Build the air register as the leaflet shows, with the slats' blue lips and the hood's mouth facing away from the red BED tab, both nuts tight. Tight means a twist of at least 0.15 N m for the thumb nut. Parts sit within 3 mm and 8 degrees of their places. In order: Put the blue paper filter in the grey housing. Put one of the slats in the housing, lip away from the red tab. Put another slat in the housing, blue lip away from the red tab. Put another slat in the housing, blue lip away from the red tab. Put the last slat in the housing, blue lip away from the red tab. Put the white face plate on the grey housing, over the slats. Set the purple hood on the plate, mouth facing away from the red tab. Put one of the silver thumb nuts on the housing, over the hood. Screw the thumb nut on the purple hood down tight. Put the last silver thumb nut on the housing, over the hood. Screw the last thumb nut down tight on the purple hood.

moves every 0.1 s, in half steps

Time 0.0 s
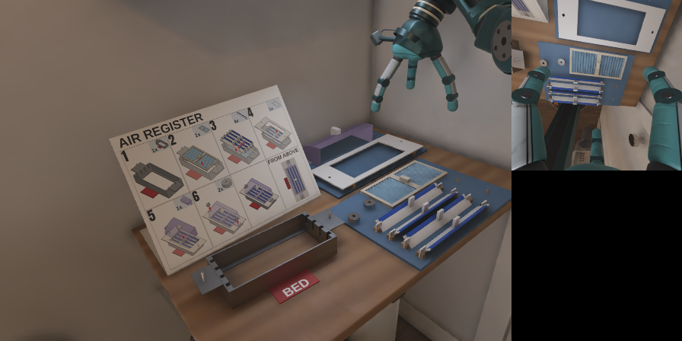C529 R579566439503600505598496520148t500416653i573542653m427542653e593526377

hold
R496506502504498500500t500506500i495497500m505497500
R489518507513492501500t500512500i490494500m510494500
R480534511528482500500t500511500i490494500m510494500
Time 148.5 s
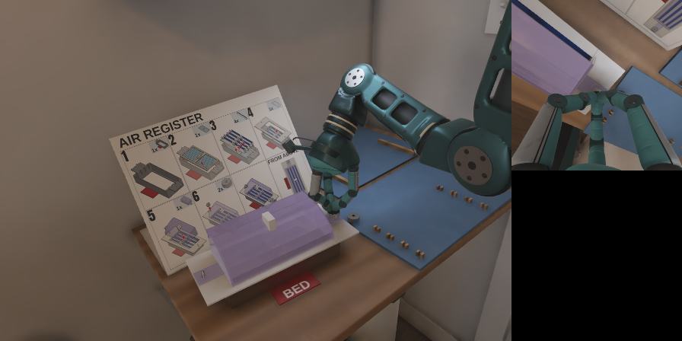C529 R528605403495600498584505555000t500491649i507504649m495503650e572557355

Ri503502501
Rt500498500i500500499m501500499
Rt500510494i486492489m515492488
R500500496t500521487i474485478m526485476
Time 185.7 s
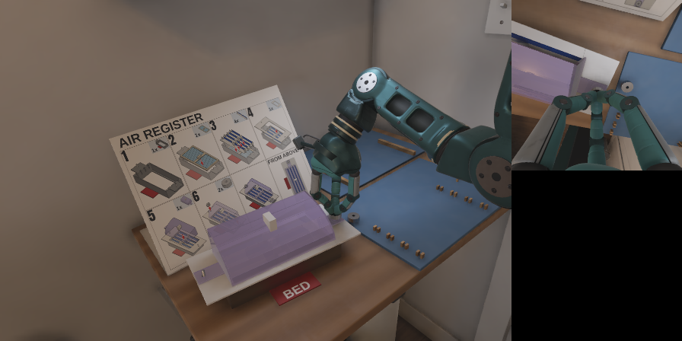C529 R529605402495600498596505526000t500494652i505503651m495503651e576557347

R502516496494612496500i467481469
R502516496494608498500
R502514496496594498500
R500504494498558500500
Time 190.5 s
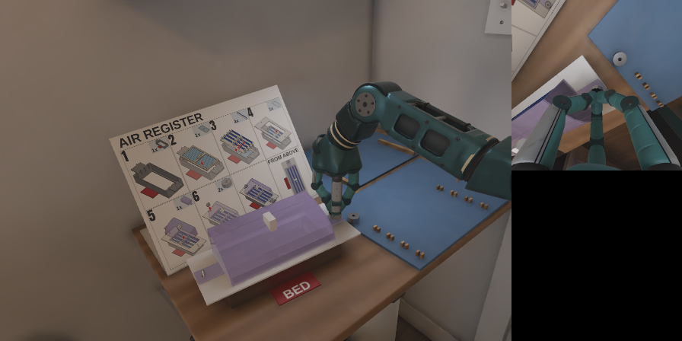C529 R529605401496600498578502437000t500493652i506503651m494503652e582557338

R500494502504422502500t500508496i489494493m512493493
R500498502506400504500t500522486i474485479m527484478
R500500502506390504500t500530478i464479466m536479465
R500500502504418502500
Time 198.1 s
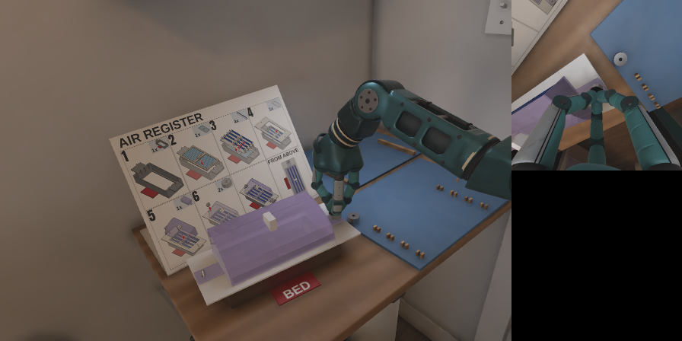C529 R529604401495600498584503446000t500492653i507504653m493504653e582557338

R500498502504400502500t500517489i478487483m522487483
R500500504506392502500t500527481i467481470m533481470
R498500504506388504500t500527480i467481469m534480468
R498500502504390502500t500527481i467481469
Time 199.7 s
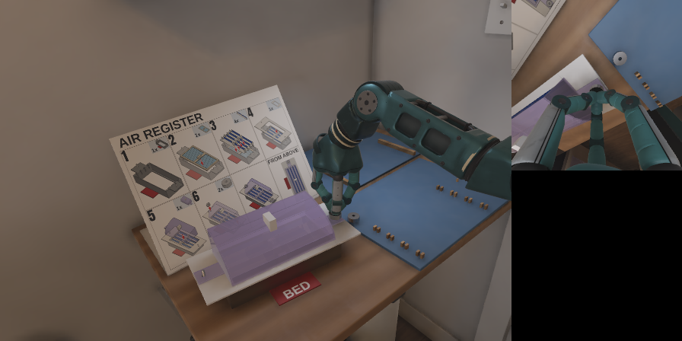C529 R529605401495600498581502441000t500494651i505503650m495503651e582557338

R500496500504408502500t500526482i468482471m533481470
R500498502506394502500
R500498504506390502500
R498500504506390502500i467481471
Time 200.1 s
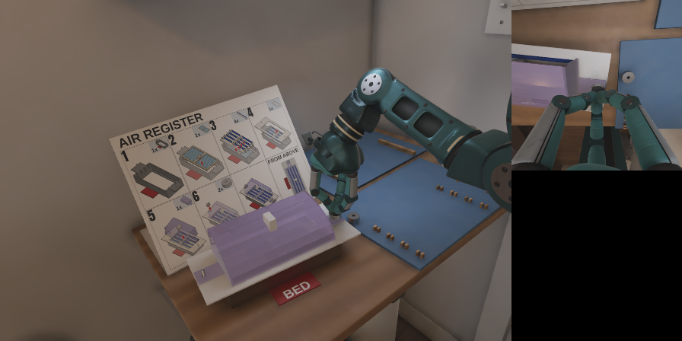C529 R529604401496600498599504512000t500494651i505503651m495503651e577557345

R498504502504406502500
R500514500500448502500t500522485i472484476m529483475
R502518500498502500500t500516490i479488483m522487483
R502512500496558498500t500510494i486492490m514492490
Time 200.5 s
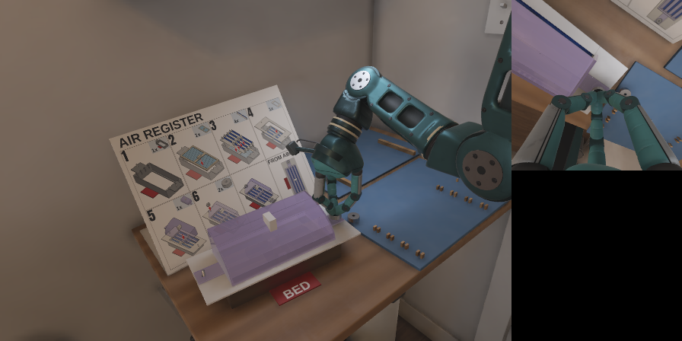C529 R529606401495600498587506549000t500493651i505503651m495503651e574557351

R502512498494598496500t500503498i495497496m506497496
R502512498494612496500t500500499i499499499m502499499
R502512496494612498500t500503498i495497497m505497497
R504512496494606498500t500515492i481489487m519489487
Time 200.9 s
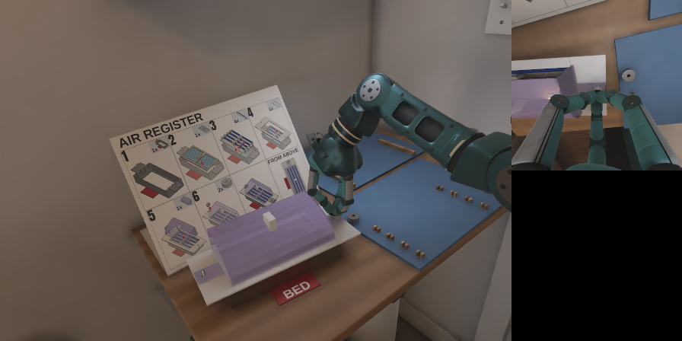C529 R529606402495600498597504476000t500492651i506504650m494503651e579557341

R504510494494596498500t500525484i470483475m530483474
R502510494498560498500t500527482i467481471m533481470
hold
hold
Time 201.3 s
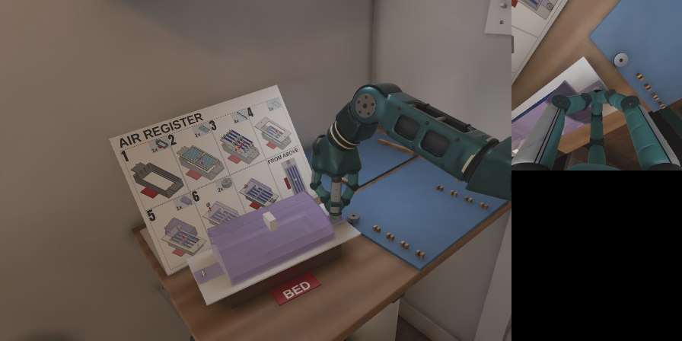C529 R528606402495600499577503436000t500493650i505503650m495503650e583557338

R504510496498502500500t500526482
hold
Rt500527482
hold
Ri467481471
Rt500526482i468481471m533481471
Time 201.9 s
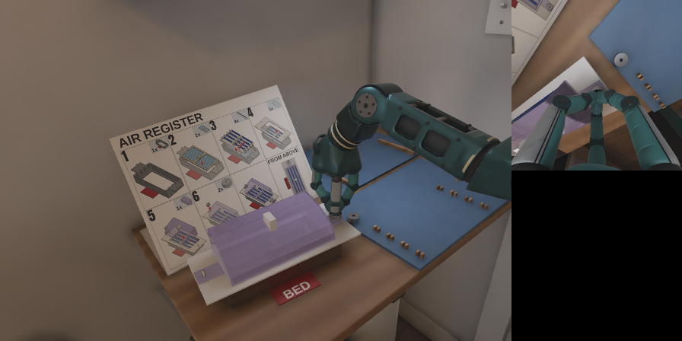C529 R528606402494600498577503436000t500494651i505503651m495503651e583557338

R504500496t500519488i476486480m525486480
R504492496498496498500t500503497i493496495m507496495
R502492500502460500500t500492501i507504501m493504501
R500496502504420502500t500491501i508505501m492505501
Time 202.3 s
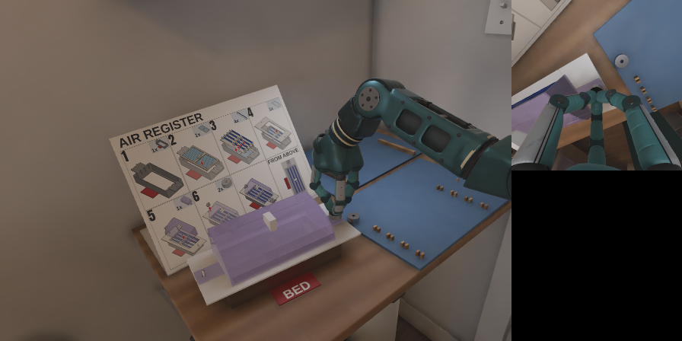C529 R529605401496600498584502446000t500491651i507504651m493504651e582557338

R500498502506400502500
R498498502506392502500
R498500502504388504500
R498500502504390504500t500500501i499500500m501499500
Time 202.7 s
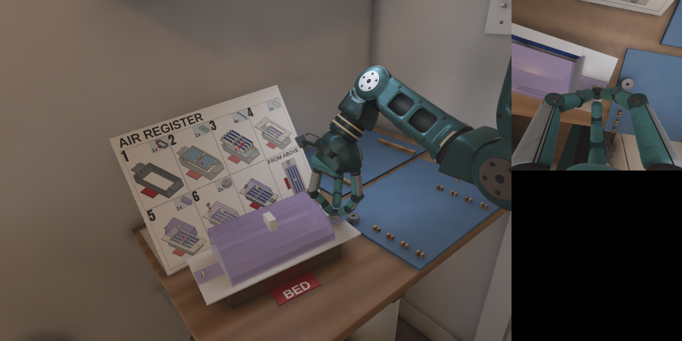C529 R529604401495600498595506532014t500485652i514508652m487508652e576557347

R498500500504426502500t500503501i496498500m504498500
R500500500500470500500
Rt500505500i496498500m504498500
Rt500505500i496498500m504497500
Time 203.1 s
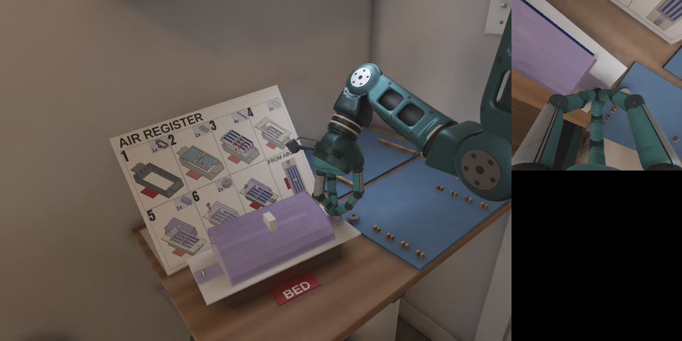C529 R529604401495600497585506553006t500489653i510506652m490506652e574557352

R500500500t500505500i496498500m504498500
Rt500505500i496498500m505497500
Rt500504500i496498500
R500502500t500504498i496498498m505497497
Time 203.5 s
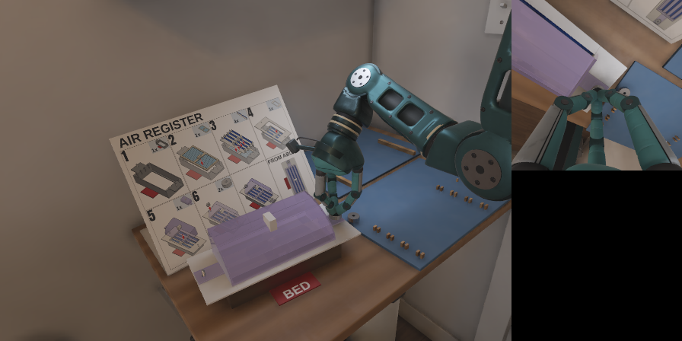C529 R529604401495600497585506552000t500492654i508504654m493504654e574557352

R500510500t500506497i494496497m507496496
R500520500500504500500
R500518500500538498500
R500518500496582496500
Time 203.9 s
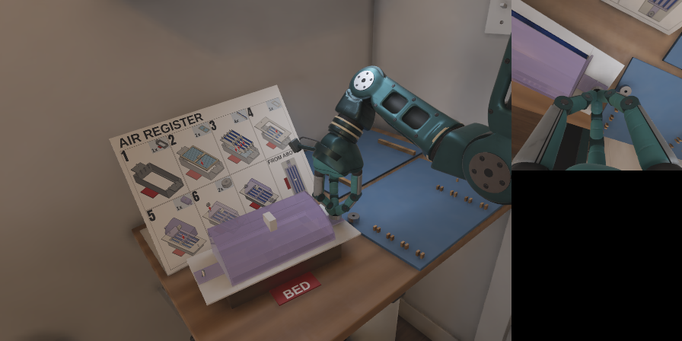C529 R529605401495600499594505535000t500493653i507504653m493504653e574557351

R500518498492606496500
R502518498492612498500t500514493i485491491m516491491
R502518496494608498500t500524485i473484478m528484478
R502518496494602498500t500531478i465480467m536479466
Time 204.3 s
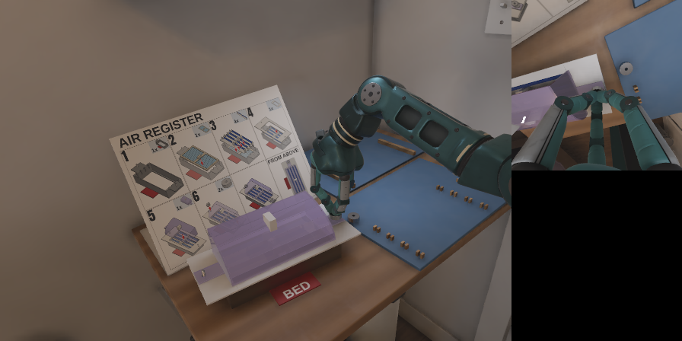C529 R529605402495600498590504457000t500494653i506503652m494503652e580557340

R502510496496576498500m535480467
R502500496498538498500
R502494496500488498500t500529479i466481468
R502494498502438500500
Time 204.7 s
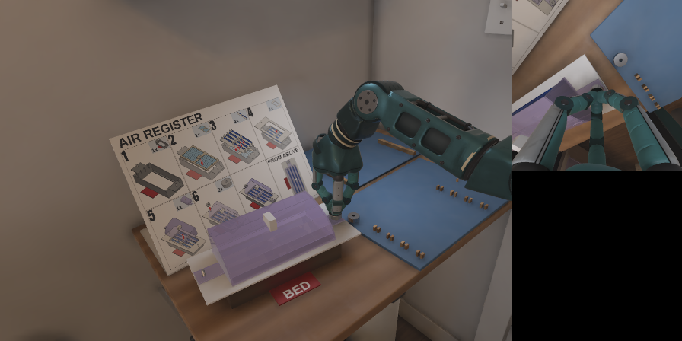C529 R529605401496600498584502446000t500494652i505503652m495503652e582557338

R502496500504408502500
R500500500504394504500
R498500502506390504500
R498500504506388502500
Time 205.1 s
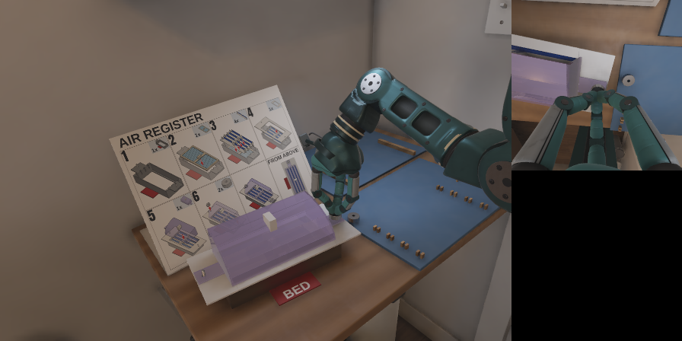C529 R529605401495600498598505521000t500494652i505503652m495503652e577557345

R500504504504404502500
R500512502502448502500t500525483i471483475m530483474
R500518500500502500500t500519488i478487483m523487482
R500516498496560498500t500517490i481489486m520488486
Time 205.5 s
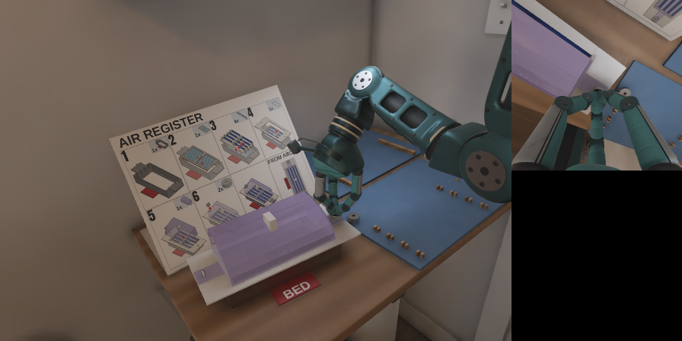C529 R529605401494600499590506544000t500494653i506503652m495503652e574557351

R500516498494598496500t500526481i470482472m531482472
R500516498492612496500t500529479i467481468m534480468
R502516498492612496500t500530479i466481468
R502516496494606498500
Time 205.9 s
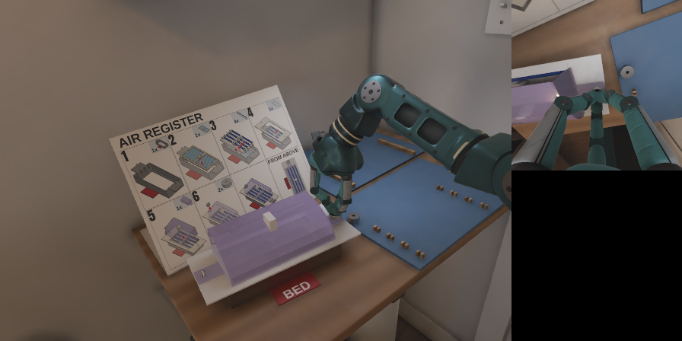C529 R529605402495600498594504466000t500494652i505503652m495503652e579557341

R502514496496596498500t500529479
R502504496496560498500
R502496496498516500500
R500494498502462500500
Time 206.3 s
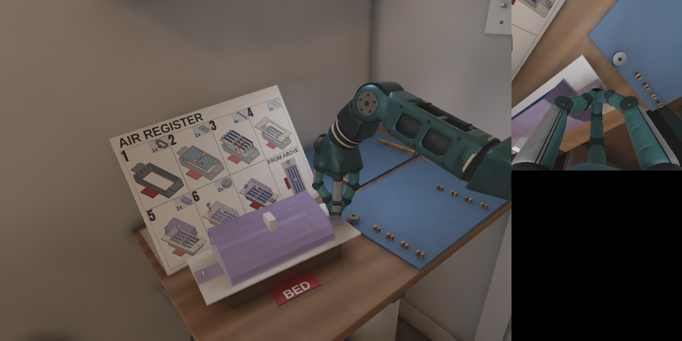C529 R529605401495600498578502437000t500494652i505503652m495503652e582557337

R500496500504420500500
R500498502506400502500
R500498502506392504500
R500498502504388504500
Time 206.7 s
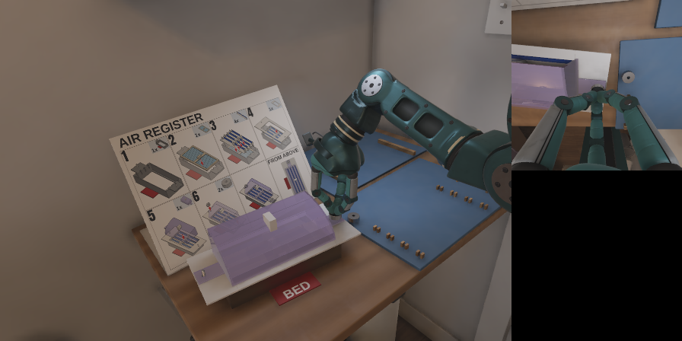C529 R529605401495600498599505511000t500494652i505503652m495503652e578557343

R498500504504392502500
R498508502504426502500t500525483i471483475m530483474
R500518500t500519488i478487483m523487482
R502516500498532498500t500512492i485492489m515491489
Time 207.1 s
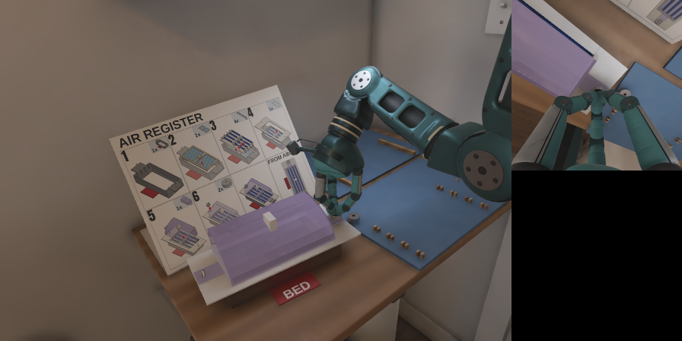C529 R529605401494600498587506550000t500494652i506503652m495503652e574557352

R502516500494584496500t500518488i479488483m522487483
R502516500492608496500t500528480i468482470m532481470
R502516498494614496500t500529480i467481470m533481469
R502514498494610496500
